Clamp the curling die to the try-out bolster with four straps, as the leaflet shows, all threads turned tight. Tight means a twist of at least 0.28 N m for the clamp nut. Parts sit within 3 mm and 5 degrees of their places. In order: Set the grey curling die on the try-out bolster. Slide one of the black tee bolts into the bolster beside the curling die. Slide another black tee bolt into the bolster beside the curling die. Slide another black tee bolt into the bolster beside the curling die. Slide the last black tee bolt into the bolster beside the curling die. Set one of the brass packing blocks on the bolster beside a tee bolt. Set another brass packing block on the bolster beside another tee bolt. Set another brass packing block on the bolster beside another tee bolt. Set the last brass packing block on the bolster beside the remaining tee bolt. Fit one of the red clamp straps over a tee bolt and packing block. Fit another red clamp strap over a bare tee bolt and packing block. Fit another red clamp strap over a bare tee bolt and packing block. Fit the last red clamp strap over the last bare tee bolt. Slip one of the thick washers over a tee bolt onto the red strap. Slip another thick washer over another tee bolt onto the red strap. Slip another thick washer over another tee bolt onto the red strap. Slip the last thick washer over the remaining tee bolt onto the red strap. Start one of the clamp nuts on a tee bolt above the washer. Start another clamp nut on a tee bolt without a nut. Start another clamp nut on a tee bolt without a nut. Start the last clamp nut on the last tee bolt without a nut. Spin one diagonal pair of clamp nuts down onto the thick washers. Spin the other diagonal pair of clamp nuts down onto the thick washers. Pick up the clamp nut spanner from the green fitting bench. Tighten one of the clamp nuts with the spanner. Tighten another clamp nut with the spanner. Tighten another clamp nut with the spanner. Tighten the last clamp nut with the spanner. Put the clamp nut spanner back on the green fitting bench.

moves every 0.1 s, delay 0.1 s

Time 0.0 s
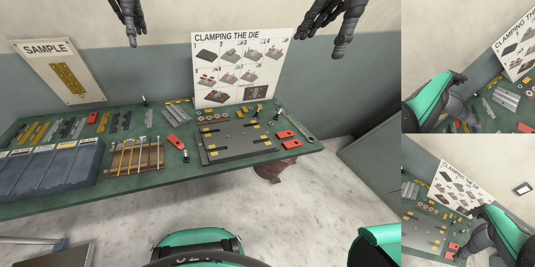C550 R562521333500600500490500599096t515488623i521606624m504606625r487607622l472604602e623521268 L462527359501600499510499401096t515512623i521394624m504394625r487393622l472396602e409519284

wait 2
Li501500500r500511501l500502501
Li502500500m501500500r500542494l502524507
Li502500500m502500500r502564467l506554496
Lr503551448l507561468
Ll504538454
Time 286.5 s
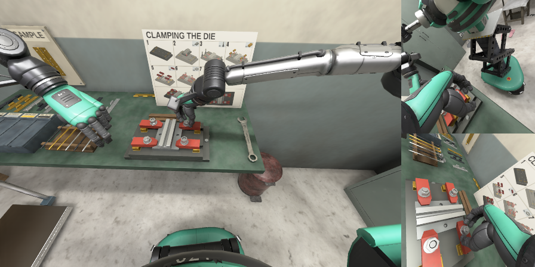C550 R490585340500600501426500567027t515526624i524568625m506568625r490540566l479539560e587517300 L434574309500600500411500546025t515473625i524433625m506432625r490460566l479460559e379528249

R500500502500462501500
R500499502500470501500 L500500500
R501500501500484501500
R500500500
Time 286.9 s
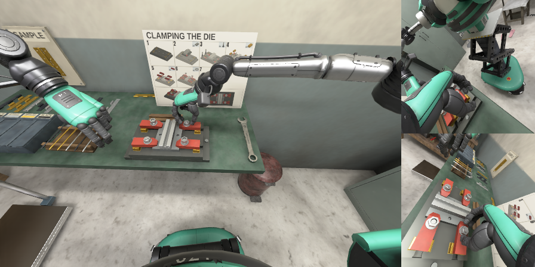C550 R490585341499600501404499527027t515526624i524568625m506568625r490540566l479539560e590523300 L434574309500600500411500546025t515473625i524433625m506432625r490460566l479460559e380528248

hold
hold
hold
R500500500500481499500t500503500i500498500m500498500e495518504
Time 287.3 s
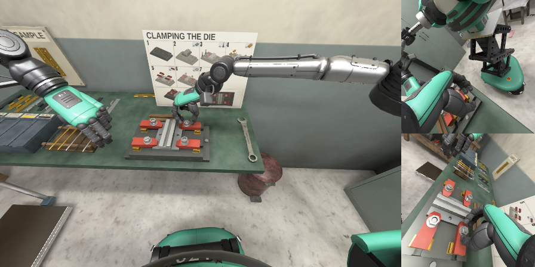C550 R490585341499600501403499525027t515526624i524568625m506568625r490540566l479539560e590524301 L434574309500600500411500546025t515473625i524433625m506432625r490460566l479460559e380528249

R500500500500462499500t500505500i500496500m500496500
R500501500500450500500i500496500
R499500500500448501500t500504500i500495500m500496500
R499499499500476501500t500501500i499500500m501500500
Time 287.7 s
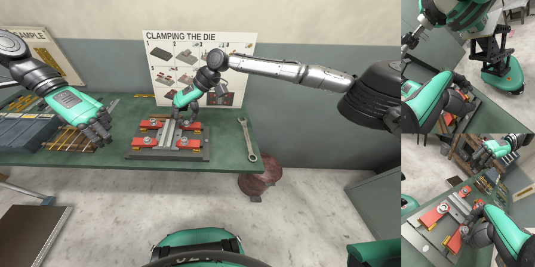C550 R490586341500600501404500472019t515530624i524564625m506564625r490540566l479539560e584533303 L434574309500600500411500546025t515473625i524433625m506432625r490460566l479460559e380528248

R499499499500519500500t501512496i499495498m500496498r500500499l500500499e514491496
R501499499500544499500t503525490i498490496m500490495r500500497l500500497
R501499498500547500500t505534484i498485494m499486493e525470489
R499498498501545501500t507533484i498483493m499488494r500500497l501500497e514460490
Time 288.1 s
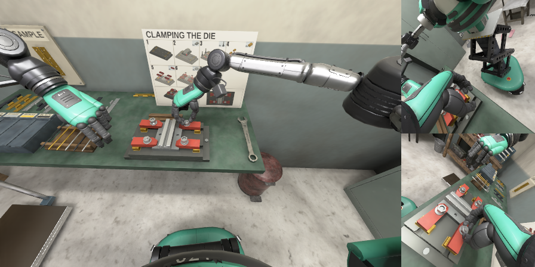C550 R490585341500600501400500497012t512534623i523562624m506560623r490540564l479539558e585532303 L434574309500600500411500546025t515473625i524433625m506432625r490460566l479460559e379528248

R498499498501542501500i497482493m499487494r500500497l501501498
R499502498500539500500t509524488i498488496m500490496l501501498e496466495
R499502498499537500500t509516494i498493498m500498500r500500497l500500498e487467497
R499502498499539500500t509508498i499498500m500502502l500500498
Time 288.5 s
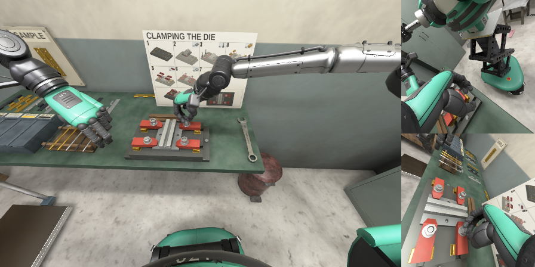C550 R490585341500600501415499553000t507543620i523555623m506554621r490540561l479540555e589517300 L434574309500600500411500546025t515473625i524433625m506432625r490460566l479460559e380528249

R499502497500541500500t509501501i500502501m500504502r500501497l500500498
R499503497500545499500t509496502i500504502m501504502r500501497l500501498e474489506
R498503496500550499500t509490504i501507502m501505502l500501498
R498503496500554499500t508488505i501505503m501502502r499501500l500501500e455494510
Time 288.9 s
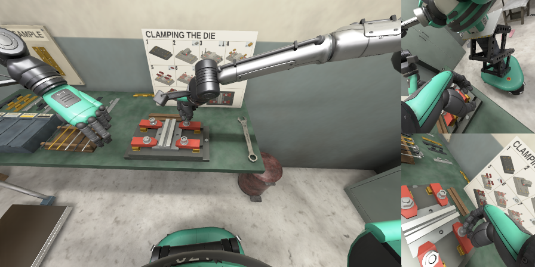C550 R491585341500600500461499592000t507545619i523556623m506559623r490541558l479540552e582509300 L434574309500600500411500547025t515473625i524433625m506432625r490460566l479460559e379528248

R497502496500555500500t508488505r500500503l500499503e448497509
R496502496500556500500t508485506i500501501m500500501r500499505l501498507e448501507
R495502495500556500500t509482507r500499504e449509506
R496504496499556499500t510480507l500499504e451515505
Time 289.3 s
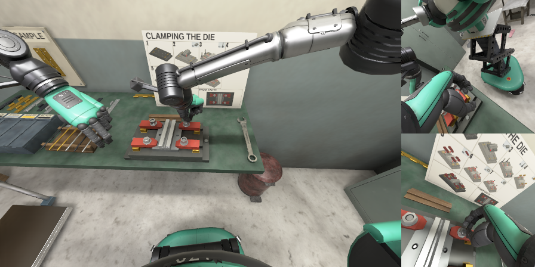C550 R491585341499600501539499592000t509546620i524561626m507561625r490540561l479539557e563507303 L434574309500600500411500547025t515473625i524433625m506432625r490460566l479460559e379528249

R496504498499555499500t512478506r500500502l500500502e455517502
R497505500500543499500t511479505r500500502
R499504501501523499500t502495501r500500502
Rt496506499r500500502
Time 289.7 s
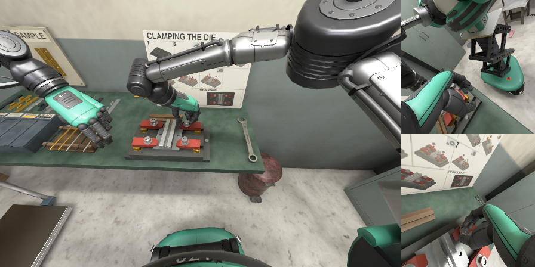C550 R490586341500600501588500548023t521524626i524562626m506562626r490540564l479539559e547513304 L434575309500600500411500546025t515473625i524433625m506432625r490460566l479460559e380528248

Rt495509498i500498499m500498499r500500502
R499499499i500499499
Rt498503499i500499500m500498499
R500500500500500500500t499498499i500504500m500502499
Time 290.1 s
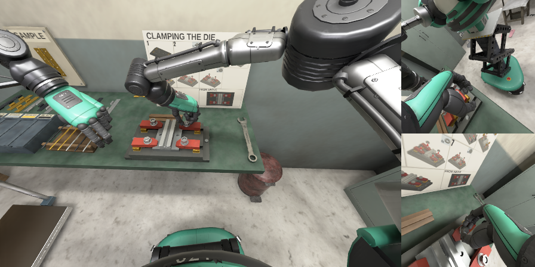C550 R490586341500600501589500546016t516531625i524562625m506562626r490540566l479539560e545514304 L434574309500600500411500547025t515473625i524433625m506432625r490460566l479460559e380528249

Rt499494499i500506500m500505499
R500499500i500506499m500506499
R500499500t500497500i500503500m500504500
R500498500
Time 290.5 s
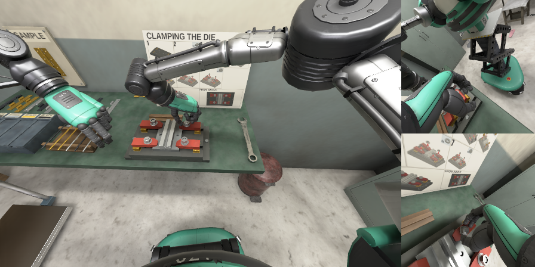C550 R490586341500600501589500546026t515526624i524567625m506567625r490540566l479539560e545514304 L434574309500600500411500546025t515473625i524433625m506432625r490460566l479460559e380528249

R500496500m500500501
R500493499500498500500 L501500500500499500500
R501490498500492500500m500499500 L502499501500495500500
R501489496500484500500 L503499504500489500500
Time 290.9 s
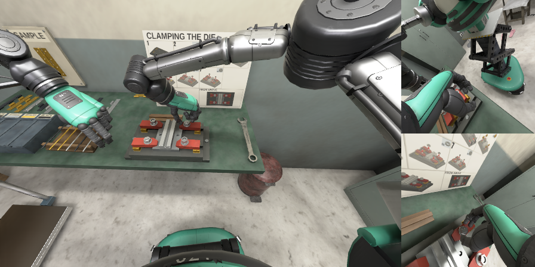C550 R490584340500600501588500548027t515526624i524568625m506568625r490540566l479539560e546513304 L434575309500600500411500545025t515473625i524433625m506432625r490460566l479460559e380528248

R501490494500473500500 L507500508500478500500
R500493491500464500500e527484497 L510501511500468500500
R500496490500458500500e533484496 L512501514500459500500
R500498489500454500500e539490496 L514502516500454500500
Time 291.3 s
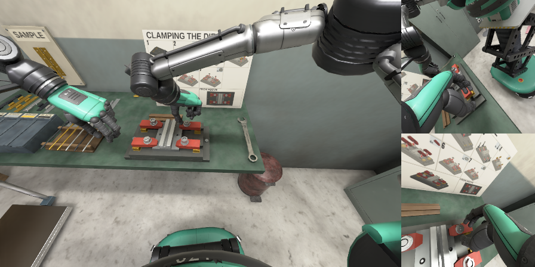C550 R490580338500600501560499580026t515526624i524568625m506567625r490540566l479539560e554507303 L437575313500600499401500511025t515473625i524433625m506432625r490460566l479460559e379529245

R500498489500453500500e542491494 L515501517501452500500
R501500488500453500500e543497493 L515504516501452500500
R500498489500454500500e542500492 L515501517501452500500
R500499489499455500500e541506492 L515502516501453500500
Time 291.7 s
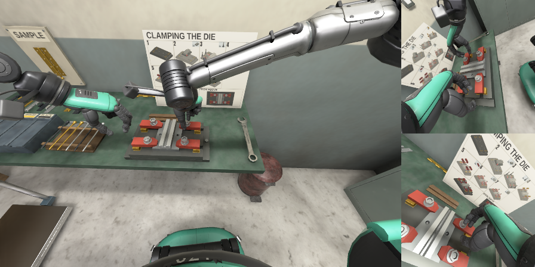C550 R490580333500600501496499600026t515526624i524568625m506567625r490540566l479539560e570504301 L443576320499600499416499445025t515473625i524433625m506432625r490460566l479460559e377529239

R501499490499457500500e538507491 L515502516501455500500
R501500490499457501500e535508490 L515502516501455500500
R500499491500457501500e529509491 L515502516501455500500
R500500491500456501500e523511493 L514503517501454500500
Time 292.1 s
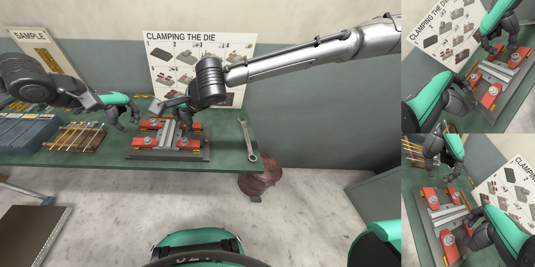C550 R490580328500600501437500578026t515526624i524568625m506567625r490540566l479539560e586506298 L449577327500600499468499405025t515473625i524433625m506432625r490460566l479460559e378527244

R500499491499457500500 L514502517501454500500
R500499492499458500500 L514502516500456501500e528489551
R500499491499458500500e508535506 L514502516500456501500e537487553
R500499490499456500500 L514503517500453501500e544490553
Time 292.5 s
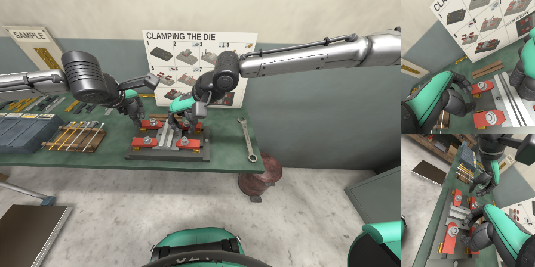C550 R490579324501600502404500527026t515526624i524568625m506567625r490540566l479539560e593512296 L454578334501600499531499405025t515473625i524433625m506432625r490460566l479460559e387524262

R501501490499457500500 L514504516500455501500e545496547
R500500492499461501500 L513503514500460501500e542500538
R499502493499470501500 L509503510500470501500e534502527
R499502495500481500500 L506503506500481501500
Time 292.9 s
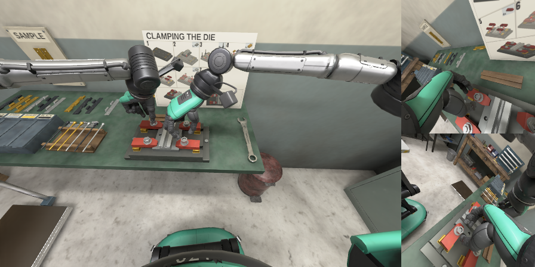C550 R490579320500600501405500470026t515526624i524568625m506567625r490540566l479539560e591524300 L460580340501600500580499440025t515473625i524433625m506432625r490460566l479460559e404521281

R500501497500491500500 L503501503500490501500
R500500498500496500500 L501501500500496500500
hold
hold
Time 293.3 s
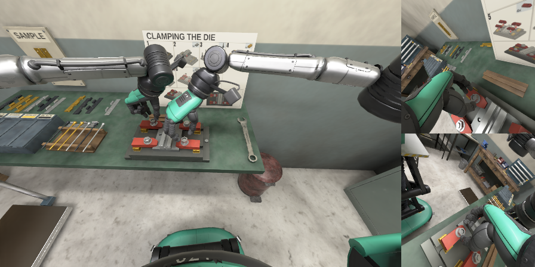C550 R490580320499600501409500458026t515526624i524568625m506567625r490540566l479539560e589527302 L461581341500600500587500451025t515473625i524433625m506432625r490460566l479460559e410522286

hold
hold
hold
R500500500 L499499500
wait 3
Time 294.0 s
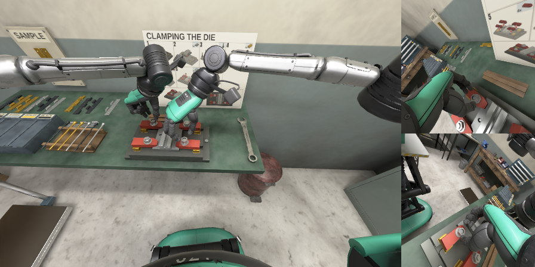C550 R490580320499600501409500458026t515526624i524568625m506567625r490540566l479539560e588527302 L461580341500600500587500451025t515473625i524433625m506432625r490460566l479460559e410522285

R500502500 L500502499
R501505499 L500505499
R501510499 L500510499
R501512500 L500512499
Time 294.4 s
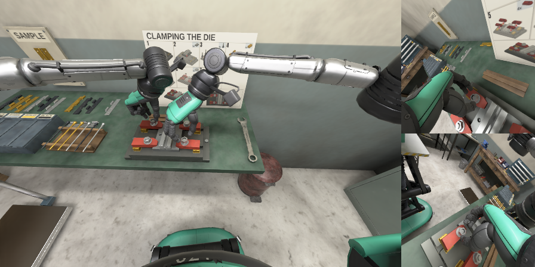C550 R490581320500600501409500458026t515526624i524568625m506567625r490540566l479539560e589528302 L461582341500600500587500451025t515473625i524433625m506432625r490460566l479460559e409523285

R500510500 L500510499500500501500
R500506500 L500506500
R500503499 L500503500
hold
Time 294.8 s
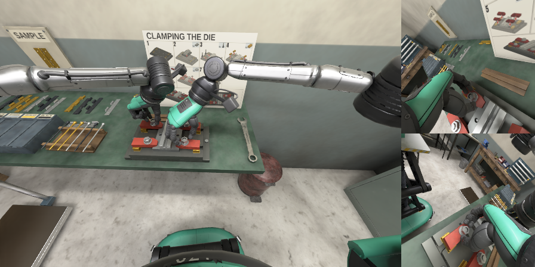C550 R490585320500600501409500458026t515526624i524568625m506567625r490540566l479539560e589530302 L461586341499600500587500451025t515473625i524433625m506432625r490460566l479460559e410525286

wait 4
R499499500
hold
hold
hold
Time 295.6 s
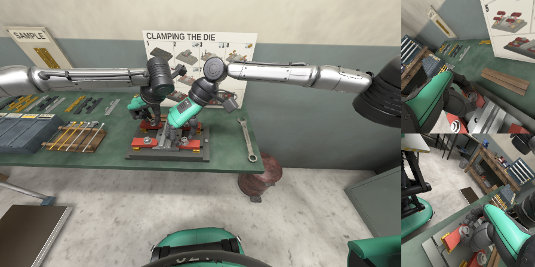C550 R490585320499600501409500458026t515526624i524568625m506567625r490540566l479539560e588530302 L461586341499600500587500451025t515473625i524433625m506432625r490460566l479460559e410525286

R500499499500503501500t500504500i500495500m500495500 L500499500500503500500t500494499i500504500m500504500
R500499499500506501500 L500499500500506500500
R500500500500509500500t500504500i500495500 L500500499500509500500t500495500i500504500m500504500
R500500500500513500500t500504500i500497500m500497500 L500500500500512500500t500501500i499500500m500499500
